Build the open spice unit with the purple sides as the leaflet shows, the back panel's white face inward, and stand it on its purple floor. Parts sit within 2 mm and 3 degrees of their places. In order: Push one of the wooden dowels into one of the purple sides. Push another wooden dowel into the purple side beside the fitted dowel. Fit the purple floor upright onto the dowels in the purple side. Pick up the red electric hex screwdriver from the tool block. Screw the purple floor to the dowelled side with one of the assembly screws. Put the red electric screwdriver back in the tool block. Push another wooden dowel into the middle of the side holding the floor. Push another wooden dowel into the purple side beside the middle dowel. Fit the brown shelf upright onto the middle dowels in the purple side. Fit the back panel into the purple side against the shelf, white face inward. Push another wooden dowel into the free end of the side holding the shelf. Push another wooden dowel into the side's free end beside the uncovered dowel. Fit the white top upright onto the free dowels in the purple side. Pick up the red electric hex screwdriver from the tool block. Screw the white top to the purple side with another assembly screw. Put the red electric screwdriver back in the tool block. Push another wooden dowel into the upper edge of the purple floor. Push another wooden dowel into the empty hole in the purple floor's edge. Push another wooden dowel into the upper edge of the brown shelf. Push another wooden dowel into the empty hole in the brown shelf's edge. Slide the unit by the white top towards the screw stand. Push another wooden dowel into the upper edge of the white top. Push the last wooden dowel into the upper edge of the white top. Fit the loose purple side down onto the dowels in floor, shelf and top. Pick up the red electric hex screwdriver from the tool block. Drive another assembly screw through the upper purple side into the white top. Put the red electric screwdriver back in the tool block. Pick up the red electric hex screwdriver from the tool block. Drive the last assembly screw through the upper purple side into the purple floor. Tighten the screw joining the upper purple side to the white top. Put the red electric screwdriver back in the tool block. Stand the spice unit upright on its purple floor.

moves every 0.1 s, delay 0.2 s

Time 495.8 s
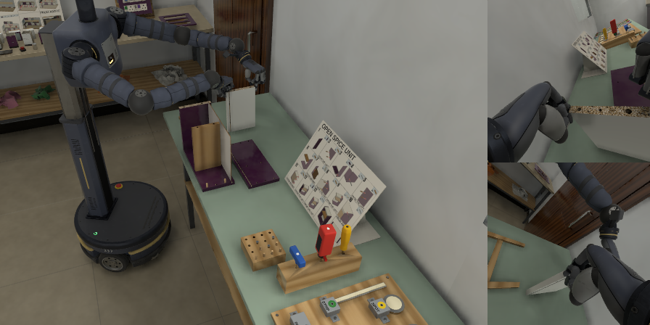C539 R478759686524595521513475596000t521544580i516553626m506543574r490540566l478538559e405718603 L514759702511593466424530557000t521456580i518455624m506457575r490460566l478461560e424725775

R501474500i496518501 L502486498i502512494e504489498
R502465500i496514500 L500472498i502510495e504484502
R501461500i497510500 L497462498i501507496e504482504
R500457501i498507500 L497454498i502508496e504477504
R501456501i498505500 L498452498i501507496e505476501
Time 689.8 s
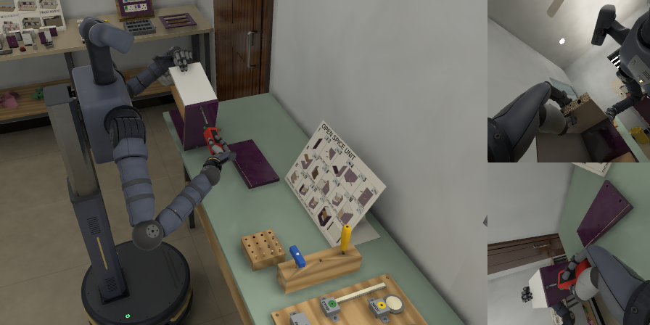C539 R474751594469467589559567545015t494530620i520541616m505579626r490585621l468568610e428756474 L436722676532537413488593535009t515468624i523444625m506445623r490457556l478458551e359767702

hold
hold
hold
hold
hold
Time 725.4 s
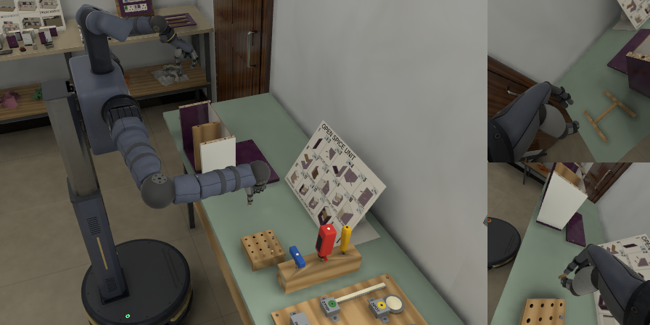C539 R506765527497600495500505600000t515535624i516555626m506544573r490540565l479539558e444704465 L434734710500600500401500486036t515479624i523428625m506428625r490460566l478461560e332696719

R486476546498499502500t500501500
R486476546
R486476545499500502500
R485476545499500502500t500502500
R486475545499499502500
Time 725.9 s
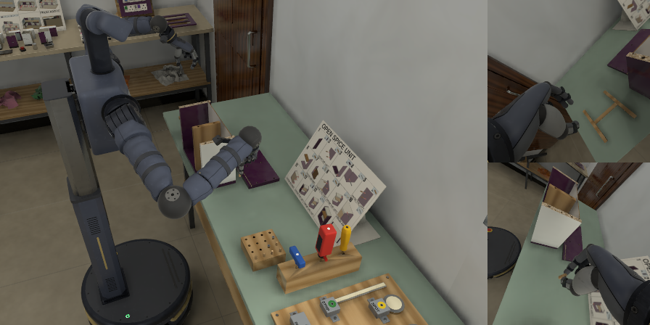C539 R498752551494600492498508600000t515535624i516555626m506544573r490540565l479539558e453722475 L434734710500600500401500486036t515479624i523428625m506428625r490460566l478461560e332696719

R486475545498499502500
R486476546498499502500
R485477546
R484479546499499501500
R483481546
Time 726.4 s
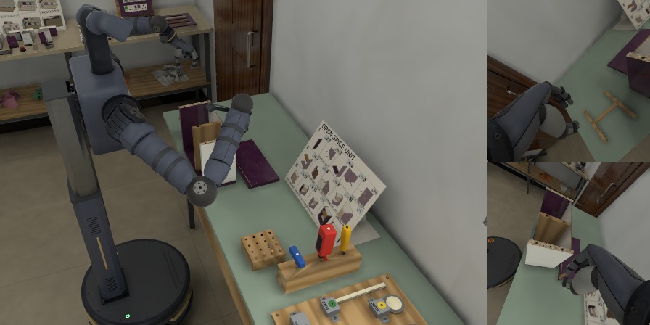C539 R490740573491599489497511599000t515535625i516555626m506544573r490540565l479539558e471729496 L434734710500600500401500486036t515479624i523428625m506428625r490460566l478461560e332696719

R483487548501499500500
R481493549502498500500
R480499549502498499500
R479503548503498498500
R479506547504498497500
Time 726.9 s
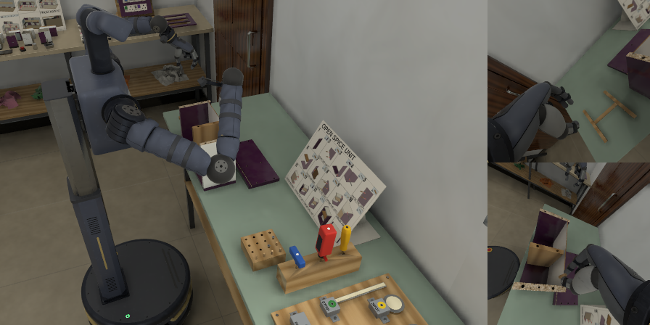C539 R480730601490599488494511599000t515536625i516556626m506544573r490540565l479539558e483727521 L434734710500600500401500486036t515479624i523428625m506428625r490460566l478461560e332696719

R479507547503497497500
R479507548503497498500
R479506548504498498500
R479506548504498497500
R479506547504498497500
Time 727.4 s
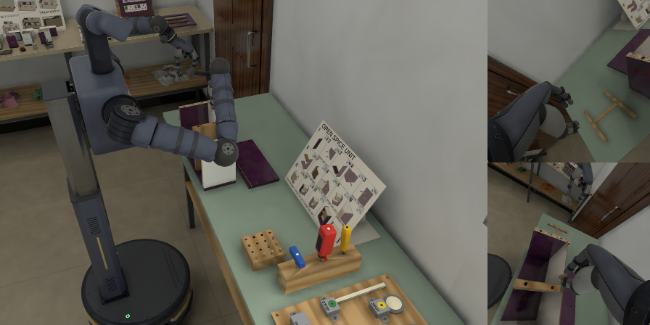C539 R469733627495600492490507599000t515536625i516556626m506544573r490540565l479539558e484728543 L434734710500600500401500486036t515479624i523428625m506428625r490460566l478461560e332696719

R479507547504497498500
R480508545503497498500
R485514533502498498500
R492519518
R498514506502500500500
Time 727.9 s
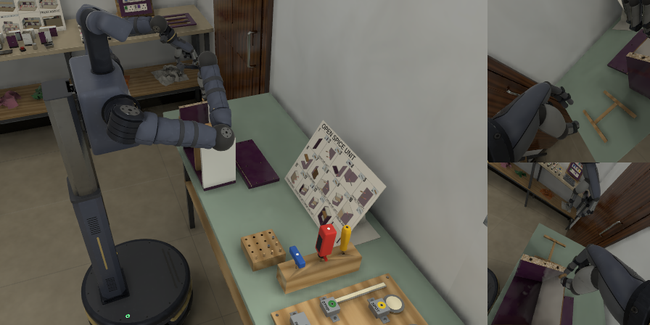C539 R457737653499600498485502599000t515536625i516556626m506544573r490540565l479539558e480728565 L434734710500600500401500486036t515479624i523428625m506428625r490460566l478461560e332696719

R500505500
hold
hold
R500500500
hold
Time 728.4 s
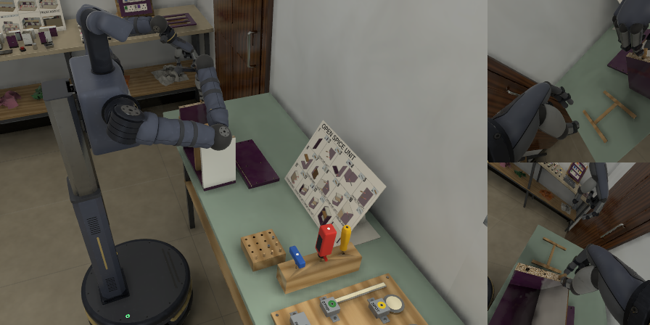C539 R455742658500600500485500599000t515536625i516556626m506544573r490540565l479539558e478731567 L435734710500600500401500486036t515479624i523428625m506428625r490460566l478461560e332696719

hold
hold
hold
hold
hold
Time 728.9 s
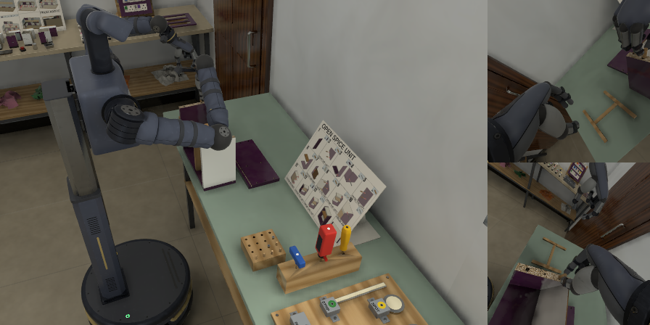C539 R455742658500600500485500599000t515536625i516556626m506544573r490540565l479539558e478731567 L434734710500600500401500486036t515479624i523428625m506428625r490460566l478461560e332696719

R501502500m500500499
R502504500r500500499
R502505500
R501505500t500502499l500500499
R500504500
R499501500
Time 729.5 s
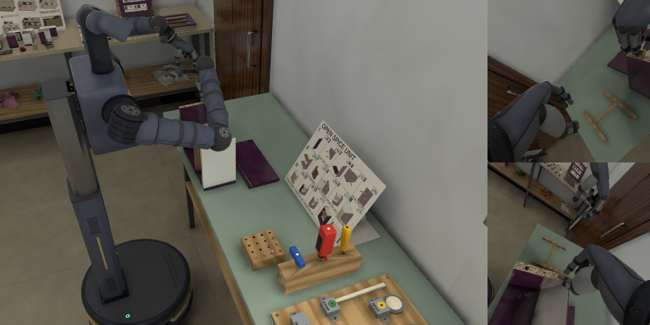C539 R456744658500600500485500599000t515536625i516556626m506544572r490540564l479539558e478732567 L434734710500600500401500486036t515479624i523428625m506428625r490460566l478461560e332696719

R499495500
R499490500
R499491500
Rt500501500i500498499
hold
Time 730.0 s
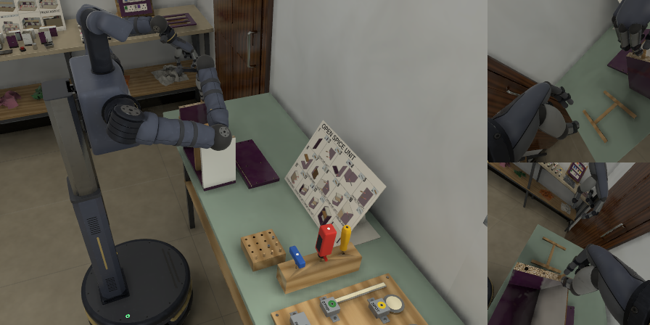C539 R455742658500600500485500599000t515537624i516555626m506544572r490540564l478539557e478731567 L434734710500600500401500486036t515479624i523428625m506428625r490460566l478461560e332696719

hold
Rt500503501i500497501m500500502r500500502l501500502
hold
R501500499t500504500r500500502
Rt500501499i500499499
Rm500500499r500500499l500500499
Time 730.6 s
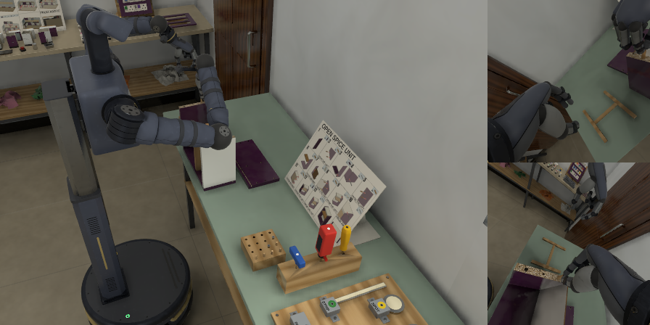C539 R455741658500600500485500599000t515538625i516552626m506544573r490540565l479539559e478731567 L434734710500600500401500486036t515479624i523428625m506428625r490460566l478461560e332696719

hold
Rt500502500i500498500m500500498
Rr500500499l500500499
Rt500499500i500501500m499500500
Rt500494500i499507500m500500502r500500501l500500501
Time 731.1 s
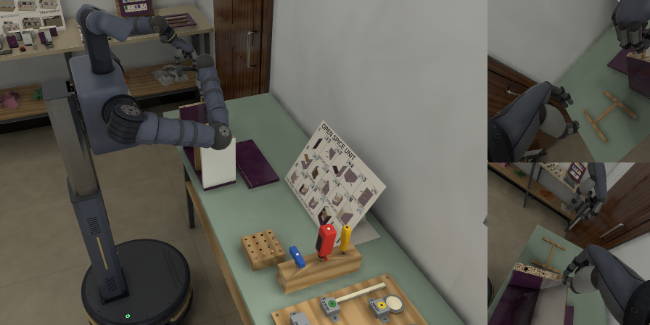C539 R456742658500600500485500599000t515539624i517552625m506544573r490540565l479539558e478731567 L434734710500600500401500486036t515479624i523428625m506428625r490460566l478461560e332696719

Rt500491500i499511500r500500502
Rm500500502
hold
hold
hold
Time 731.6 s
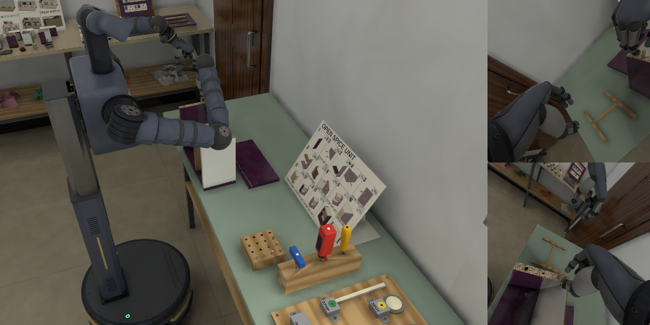C539 R456742658500600500485500599006t515531624i516562625m506544574r490540566l479539559e478731567 L434734710500600500401500486036t515479624i523428625m506428625r490460566l478461560e332696719

R500499499
R501497495
R501495490
R501498490
R501504492
R500509495499500500500
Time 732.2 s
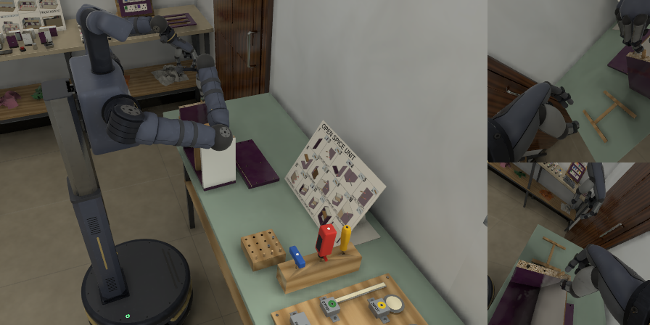C539 R456740656500600500485500599007t515531624i516563625m506544575r490540566l479539559e479731566 L434734710500600500401500486036t515479624i523428625m506428625r490460566l478461560e332696719

R500511497
R500513498
R500515498499500500500
R500515498498500500500
R500514497497500501500
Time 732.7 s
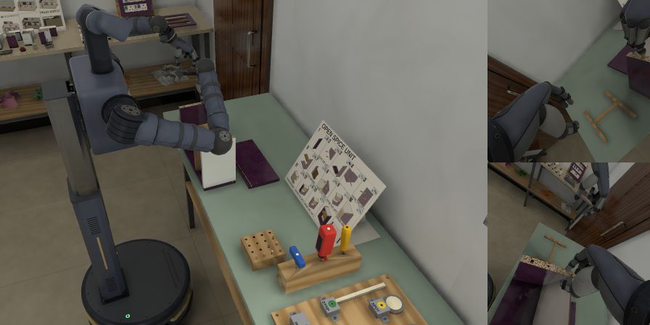C539 R456744654500600500485500599008t515531624i515564626m506544575r490540566l479539559e479733563 L434734710500600500401500486036t515479624i523428625m506428625r490460566l478461560e332696719

hold
R500512497i500498500
hold
Ri500497500
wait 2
R500493498498500500500
R501477496499500499500
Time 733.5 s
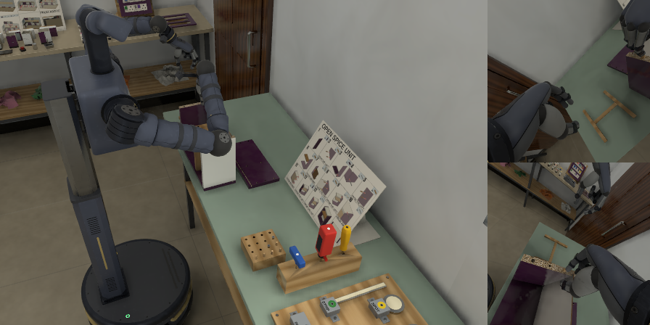C539 R456745654500600500485500599008t515530624i515564626m506544575r490540566l479539559e478734562 L434734710500600500401500486036t515479624i523428625m506428625r490460566l478461560e332696719

R507472483
R511480465500500500500i500500499
R515489452500501500500i500501500
R516495447500502500500
R517498447
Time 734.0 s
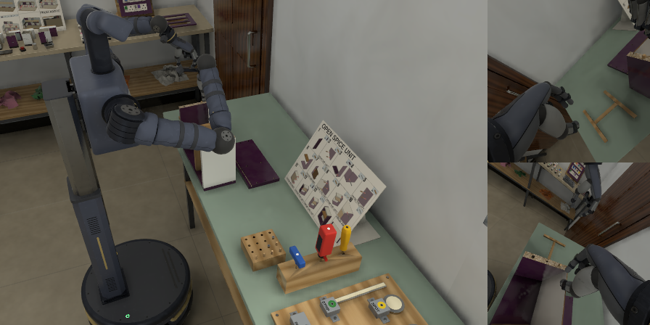C539 R459737647500600500486500599007t515530624i515562625m506544575r490540566l479539559e481730558 L434734710500600499401500486036t515479624i523428625m506428625r490460566l478461560e332696719

R516498448499501501500
R516497449499502501500
R516497448
R516498447500501500500
R516498448500501500500
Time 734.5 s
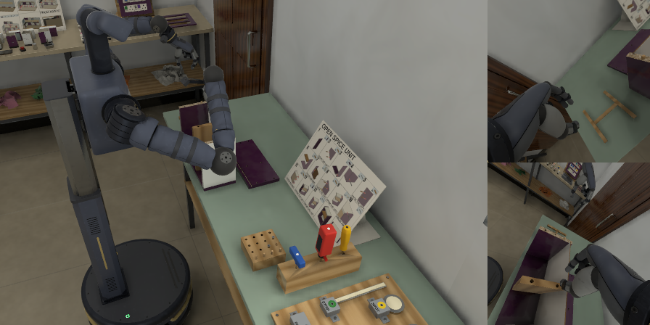C539 R468735619500600500489500599008t515530624i515563625m506544575r490540566l479539559e483732531 L434734710500600499401500486036t515479624i523428625m506428625r490460566l478461560e332696719

R517498448499502500500
R517498448499502500500
R516498449
R516500449499501500500
R516504449500502500500
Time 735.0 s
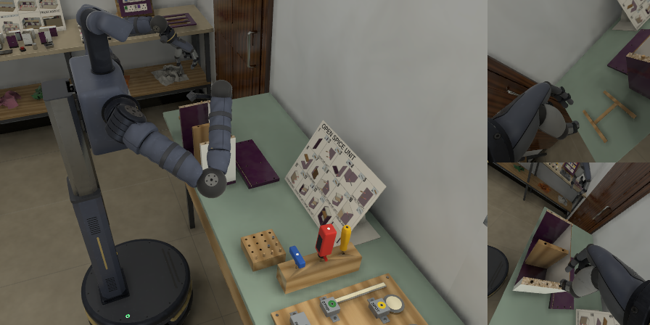C539 R477733590501600500492500600008t515530624i515563625m506544575r490540566l479539559e474730502 L434734710500600499401500486036t515479624i523428625m506428625r490460566l478461560e332696719

R516510449500502501500
R516516451e461481458
R515520453499501500500e461472462
R513522458499501500500e462450464
R511522464e467425473
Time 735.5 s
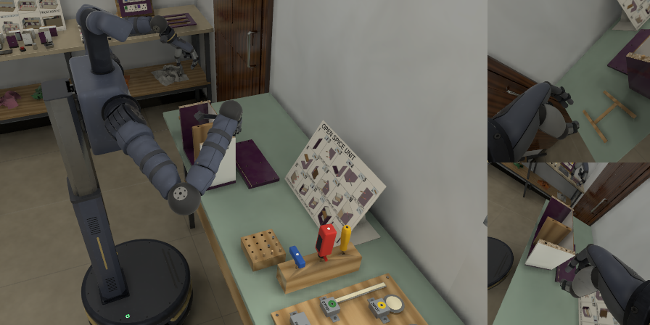C539 R486737563500600500494500600008t515530624i515563625m506544575r490540566l479539559e456721476 L434734710500600500401500486036t515479624i523428625m506428625r490460566l478461560e332696719

R511522464500501500500e476420486
R513525460500502500500e481438495
R516526455500502499500
R515528454500501500500
R515527454500501500500
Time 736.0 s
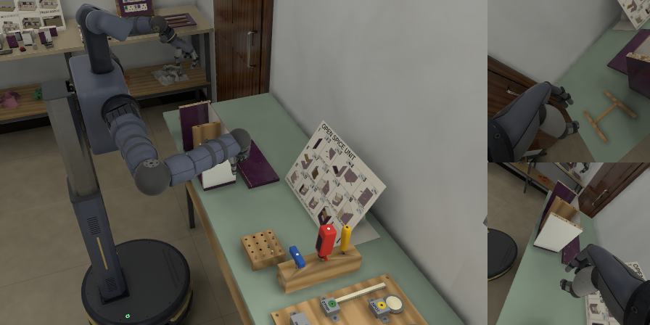C539 R493749542500600500497500600007t515530624i515563625m506544575r490540566l479539559e441688465 L434734710500600500401500486036t515479624i523428625m506428625r490460566l478461560e332696719

R514527454499501500500
R513527455499501499500
R514527456500501499500
R514527455500501500500
R514527455499501500500
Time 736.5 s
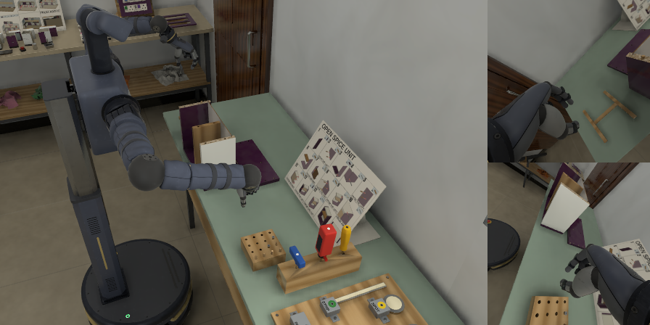C539 R501764517500600500499500600007t515530624i515563625m506544575r490540566l479539559e438686464 L434734710500600500401500486036t515479624i523428625m506428625r490460566l478461560e332696719

R514527455499502500500
R514527455
R512527462
R509528474
R505523486499501500500
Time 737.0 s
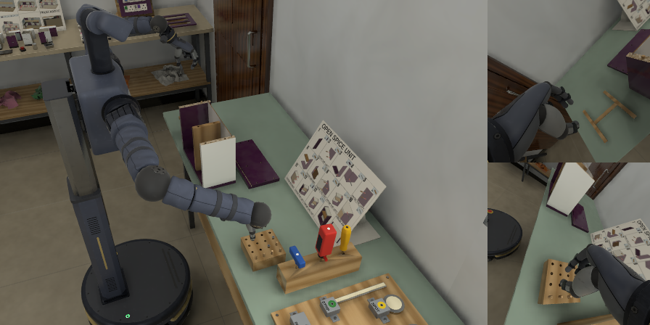C539 R508777495500600500502500600007t515530624i515563625m506544575r490540566l479539559e442697464 L434734710500600500401500486036t515479624i523428625m506428625r490460566l478461560e332696719

R502512495
hold
hold
hold
hold
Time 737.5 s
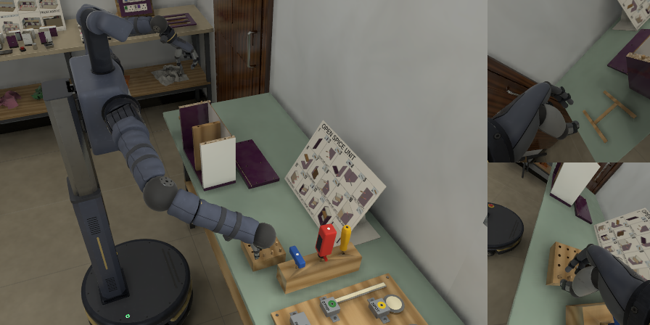C539 R512788485500600500503500600007t515530624i515563625m506544575r490540566l479539559e445706466 L435734710500600500401500486036t515479624i523428625m506428625r490460566l478461560e332696719

hold
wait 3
R500506502
R500513503501499500500
R500516502
R500513501500500500500
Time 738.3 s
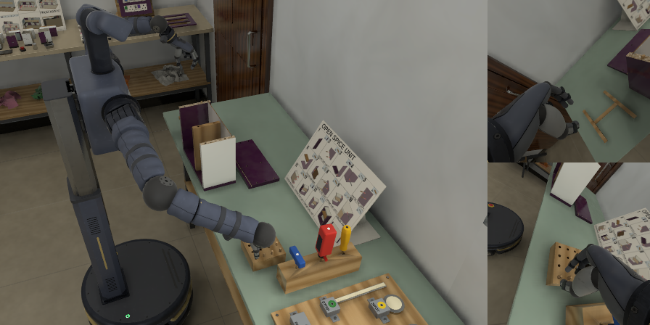C539 R512788486500600500503500600007t515530624i515563625m506544575r490540566l479539559e445706466 L434734710500600500401500486036t515479624i523428625m506428625r490460566l478461560e332696719

R500508500
hold
hold
Rt500504500i500496500
Rt500505500i500495500
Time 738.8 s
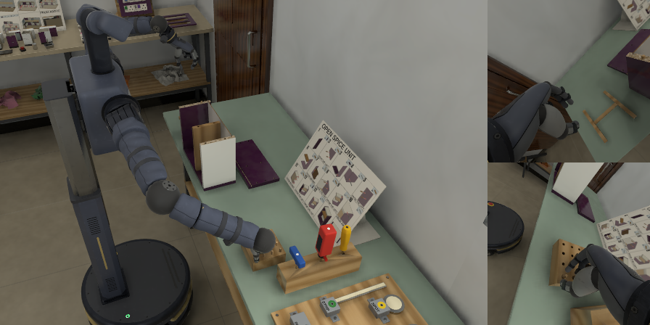C539 R512794486500600500502500600007t515530624i515563625m506544575r490540566l479539559e446710467 L434734710500600500401500486036t515479624i523428625m506428625r490460566l478461560e332696719

Rt500505500i500495500
Rt500505500i501494500
Rt500505500i501494500
Rt500505500i501494500
Rt500501499i500497499m500500499
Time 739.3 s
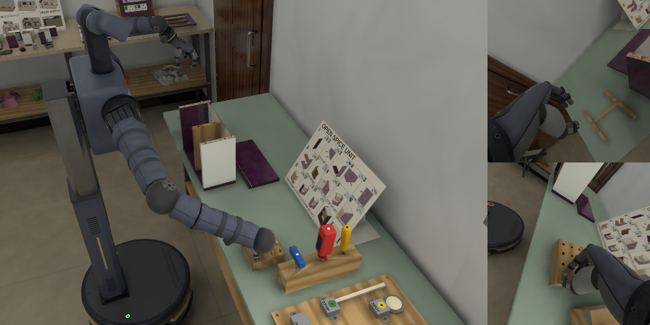C539 R512794486500600500502500600001t515535624i516559626m506544575r490540566l479539559e446710467 L434734710500600500401500486036t515479624i523428625m506428625r490460566l478461560e332696719

Rr500500499
Ri500498498m500500498l500500499
Ri500500499
hold
Re502498500
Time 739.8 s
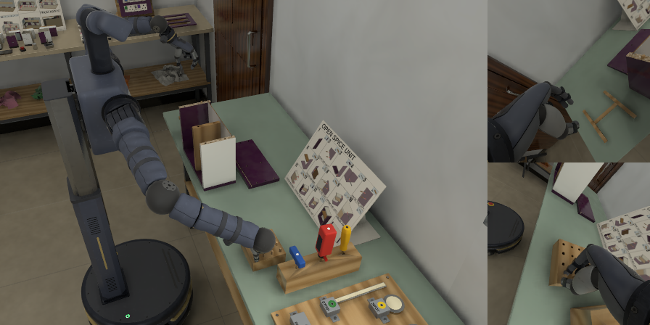C539 R512794486500600500502500600000t515534625i516554626m506544573r490540565l479539559e446710467 L434734710500600500401500486036t515479624i523428625m506428625r490460566l478461560e332696719

hold
Re504494501
hold
hold
hold
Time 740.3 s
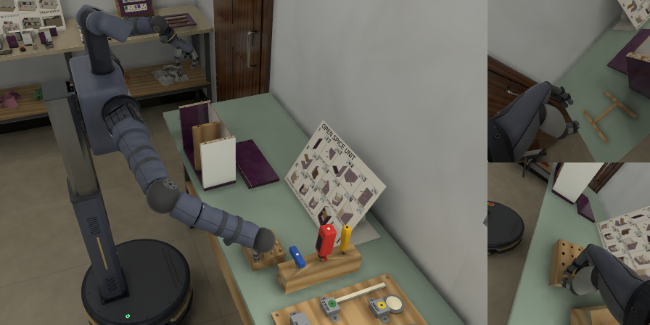C539 R512794486500600500502500600000t515534625i516553626m506544573r490540565l478539558e447709467 L434734710500600500401500486036t515479624i523428625m506428625r490460566l478461560e332696719

R500495499
R500488500
R499476501
R498467503
R493465516500500501500
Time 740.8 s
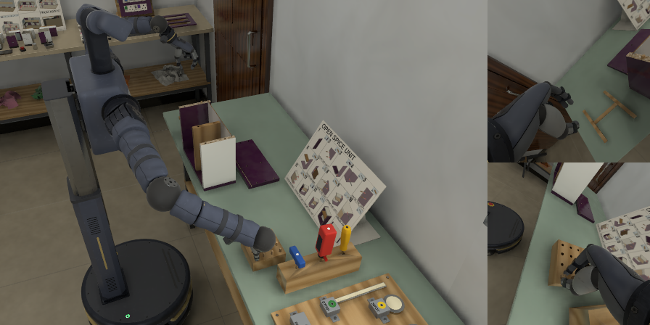C539 R512792486500600500502500600000t515534625i516553626m506544573r490540565l478539558e446707467 L434734710500600500401500486036t515479624i523428625m506428625r490460566l478461560e332696719

R487469532499499501500e485481493 Le500500501
R483473542498499501500
R482475545499500502500
R481476545499499502500
R481476546499499502500
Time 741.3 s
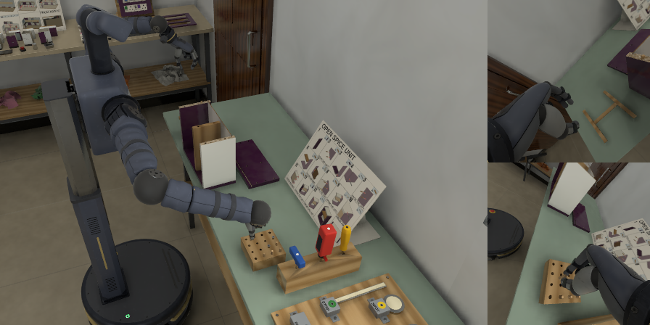C539 R507775498499600498501502600000t515534625i516553626m506544572r490540565l478539558e439697463 L434734710500600500401500486036t515479624i523428625m506428625r490460566l478461560e332696719

R481475546499499502500
R482475546499499502500
R482476545499500502500
R481476546499500502500
R481476546499499502500
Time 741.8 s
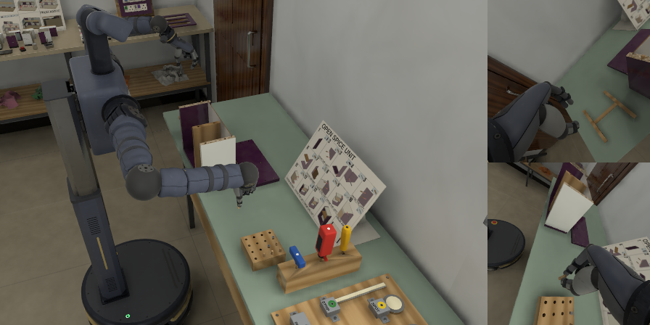C539 R496762522496600495499505600000t515534625i516553626m506544572r490540565l478539558e436693462 L434734710500600500401500486036t515479624i523428625m506428625r490460566l478461560e332696719

R482476546499499502500
R482476545498499502500
R481476545
R482476546499500502500
R482476546499500502500e537523524
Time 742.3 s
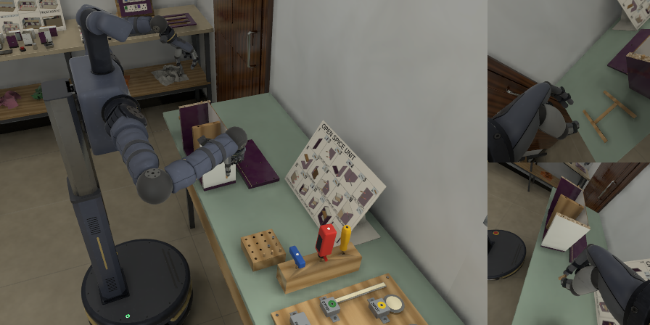C539 R486749547493599492498508600000t515534625i516553626m506544572r490540565l478539558e443699465 L434734710500600500401500486036t515479624i523428625m506428625r490460566l478461560e332696719

R481476546498499502500e542519532 Le500502501
R481476546498499502500
R481478546
R480480547500499501500
R478486548
